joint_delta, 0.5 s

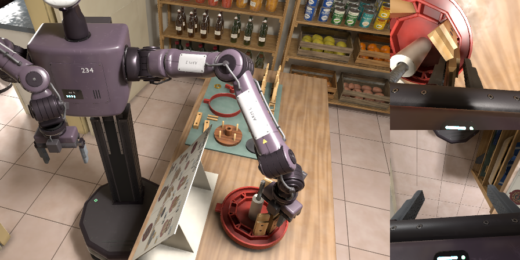R joints 153 13 -126 131 -37 36 -155, 322 -34 1097, 0 0 -100, 0 100 0, 110. L joints -53 124 9 64 -51 38 44, 463 619 968, 0 0 -100, 80 60 0, 29. Torso joints 782. Base. Camera 979 338 1856, -72 3 -70, 2 100 2

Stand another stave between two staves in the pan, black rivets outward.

R501501500502500499500500 L551507480512467509485500 B500500500
